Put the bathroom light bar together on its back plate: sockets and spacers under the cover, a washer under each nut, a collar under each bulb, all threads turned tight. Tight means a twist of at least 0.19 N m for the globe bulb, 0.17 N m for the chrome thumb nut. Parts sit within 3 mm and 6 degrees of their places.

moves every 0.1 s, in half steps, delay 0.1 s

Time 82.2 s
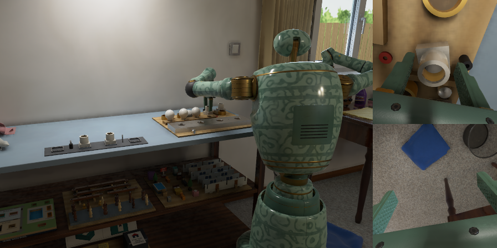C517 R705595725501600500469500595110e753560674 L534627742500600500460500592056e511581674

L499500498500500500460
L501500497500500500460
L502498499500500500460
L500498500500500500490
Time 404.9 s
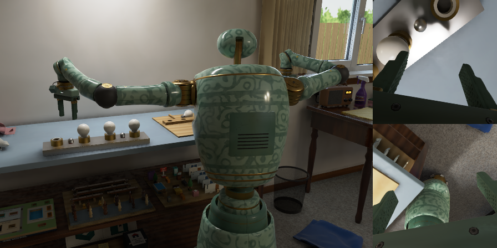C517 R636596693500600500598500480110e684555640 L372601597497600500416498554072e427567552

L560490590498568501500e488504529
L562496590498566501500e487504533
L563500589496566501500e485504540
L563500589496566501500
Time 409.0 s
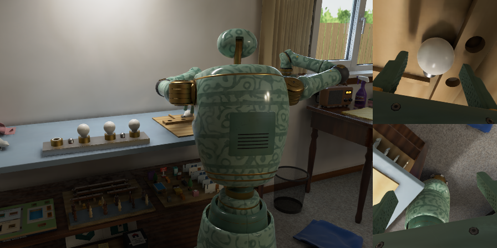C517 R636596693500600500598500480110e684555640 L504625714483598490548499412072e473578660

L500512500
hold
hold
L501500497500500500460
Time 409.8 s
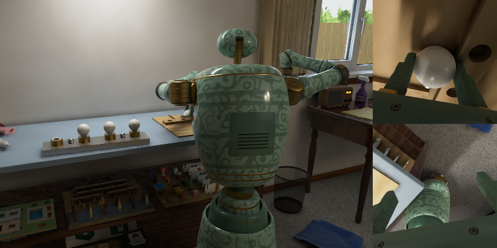C517 R636596693500600500598500480110e684555640 L504629714483598490548500412052e473582659

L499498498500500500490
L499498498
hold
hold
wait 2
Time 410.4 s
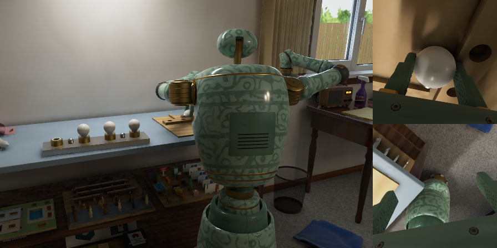C517 R636596693500600500598500480110e684555640 L504629714483598490548500412051e473581659

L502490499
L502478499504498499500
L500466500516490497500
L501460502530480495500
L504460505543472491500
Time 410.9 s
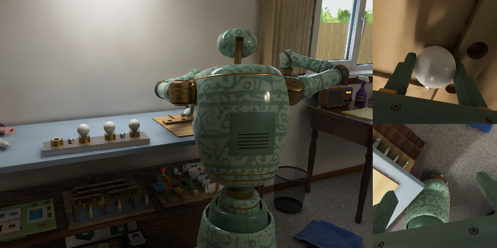C517 R636596693500600500598500480110e684555640 L504625715484599495551504414052e471580659

L508464504550466486500
L511466501553464481500
L513468496553464475490
L518472490552466471490
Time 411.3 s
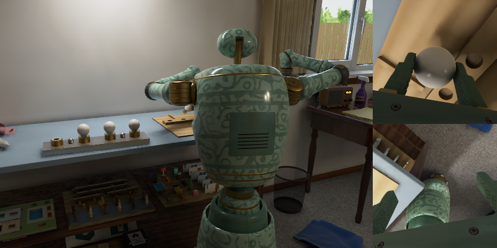C517 R636596693500600500598500480110e684555640 L505617716491596527571526434052e459581653

L519478488549466470490
L523484487548468466500
L524490484549472462500
L522494483548476460500
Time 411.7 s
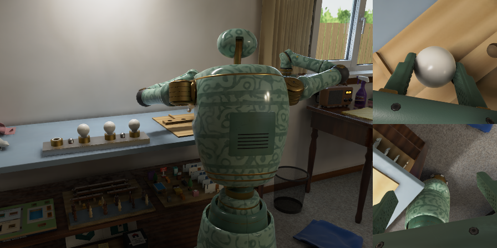C517 R636596693500600500598500480110e684555640 L510612713500580560590526465051e450589645

L522498483546478459500
L521508481537484463500
L517518482527490473500
L511520488515494487500
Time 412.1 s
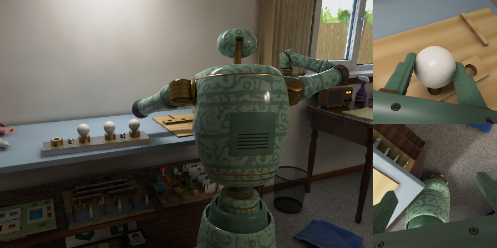C517 R636596693500600500598500480110e684555640 L515612709509555583599506485051e446602636

L505514494505498496500
L502508499
L498506501
hold
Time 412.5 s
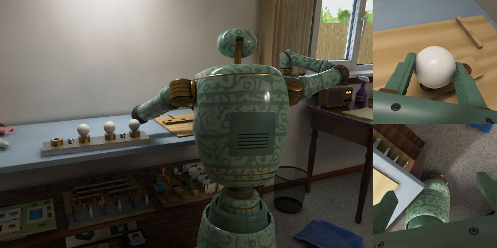C517 R636596693500600500598500480110e684555640 L516615708511548587599500488051e446607632

hold
hold
L499502498
L499506498
L500510500
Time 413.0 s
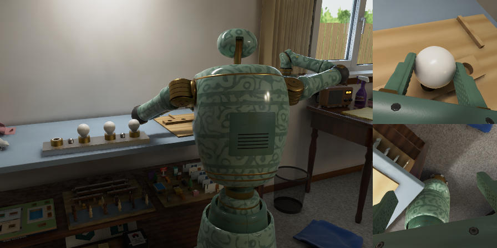C517 R636596693500600500598500480110e684555640 L516616708511549587599500488051e446607632

L500510500
L501510497
L499510496
L499510498
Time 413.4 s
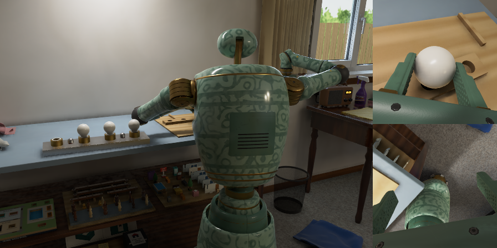C517 R636596693500600500598500480110e684555640 L517619708511549587599500488051e446608632

L499498498500500500500
L498494501
hold
hold
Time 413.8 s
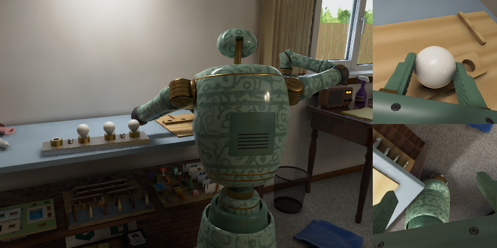C517 R636596693500600500598500480110e684555640 L516619708511549587599500487051e446608631

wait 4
L502500499
L502504499
L502508499
L500510500
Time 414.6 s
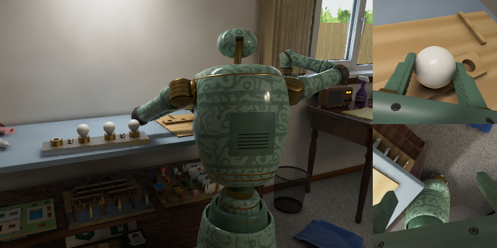C517 R636596693500600500598500480110e684555640 L517619708511549587599500488051e446608631

L499510498
L499510498
L499506498
L497504499500498500500
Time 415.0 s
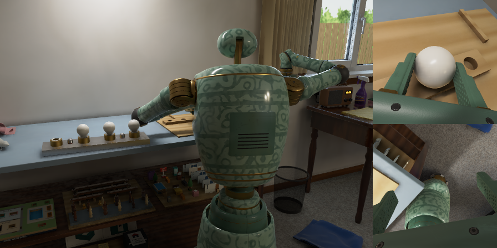C517 R636596693500600500598500480110e684555640 L517621708511548587599500487051e446609630

hold
hold
L499498498500500500500
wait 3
L500500500500500500515
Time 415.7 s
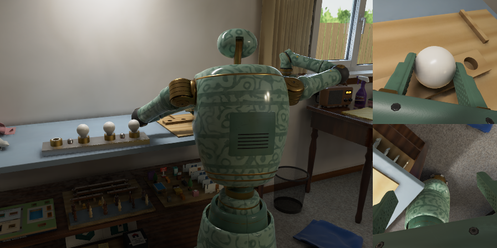C517 R636596693500600500598500480110e684555640 L517621708510548587599500488051e446609630

hold
hold
L499498498
L499498498498500501500
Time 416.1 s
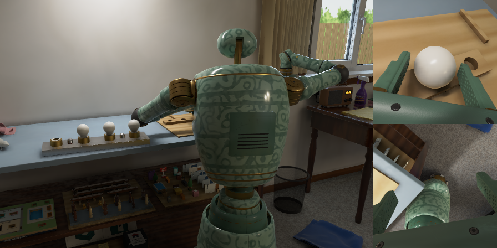C517 R636596693500600500598500480110e684555640 L517621708510548587599500488066e446609630

L499502498484500503500
L499504498468500504500
L501502496447500506500
L500498494433500508500
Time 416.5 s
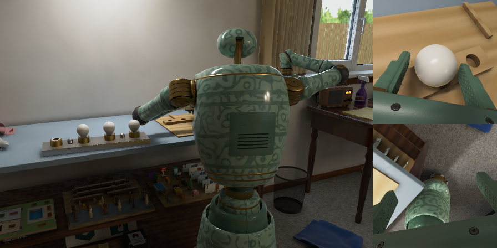C517 R636596693500600500598500480110e684555640 L516622708509558581599500488066e447607633

L501496491427502508500
L501496491425502509500
L503494491425502509500
L504492492431500507500
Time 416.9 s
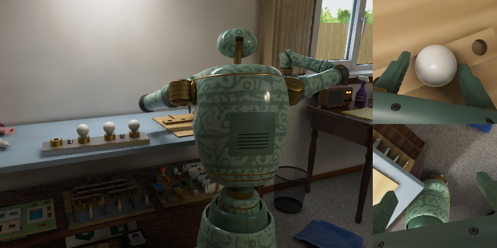C517 R636596693500600500598500480110e684555640 L516622707504591542599501488066e455593647

L503492495447500504500
L501494496463500503500
L499498496480500502500
hold
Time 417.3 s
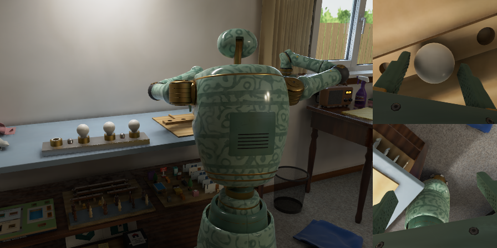C517 R636596693500600500598500480110e684555640 L516621706500600502599500488066e465581656

hold
hold
hold
L501508502502500499500
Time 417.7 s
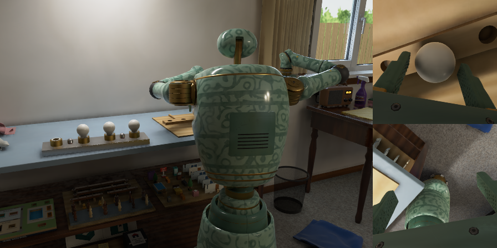C517 R636596693500600500598500480110e684555640 L516621706500600499599500488066e466580657

L501514504
L501512504502500499500
L501506502
L500502500
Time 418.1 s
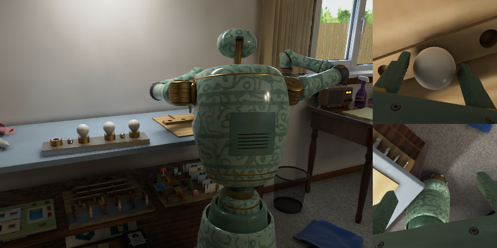C517 R636596693500600500598500480110e684555640 L516623707500600500599500488066e466582657

hold
hold
L499500498500500500460
L499498498500500500460
L499498498500500500460
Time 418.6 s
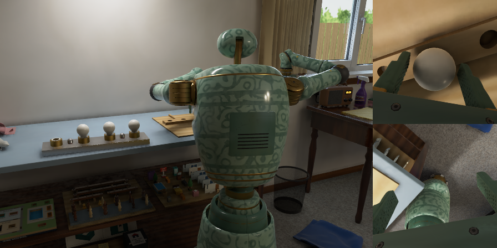C517 R636596693500600500598500480110e684555640 L516624707500600500599500488066e466582656

L500498500500500500490
L500500500500500500490
L500498500500500500490
L499498498
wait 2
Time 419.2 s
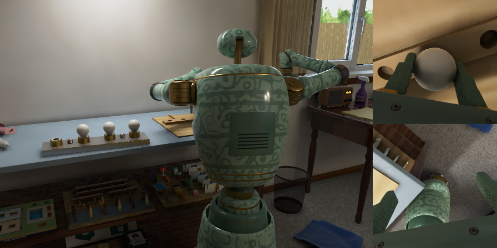C517 R636596693500600500598500480110e684555640 L516624707500600500599500488051e466582656

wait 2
L502482499
L499462498500498500500
L494430494500492500500
L483406486500482500500
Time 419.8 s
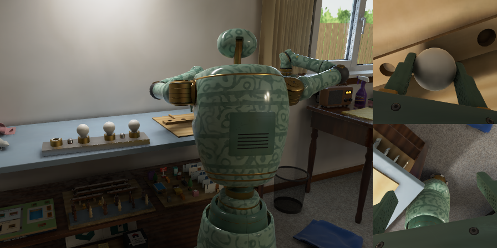C517 R636596693500600500598500480110e684555640 L516620707500600500599500488051e466579657

L466404471500462500500
L451418459500444500500
L444440455498436501500
L444462455498434501500
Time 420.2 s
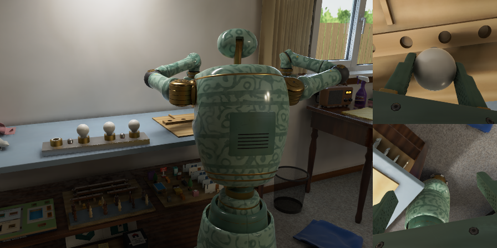C517 R636596693500600500598500480110e684555640 L511603703500600501600500509051e458563653

L443476457498432501500
L442484455497432499500
L441488453497432499500
L442494455498432501500
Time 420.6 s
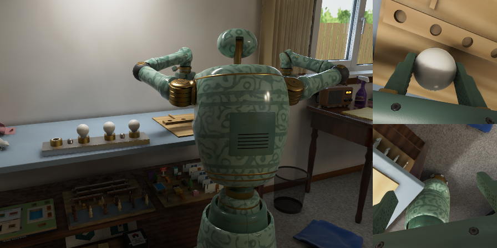C517 R636596693500600500598500480110e684555640 L498595693500600501580499560051e446555643

L444496455498432501500
L443498453498432501500
L441500453498432501500
L442500455498432501500
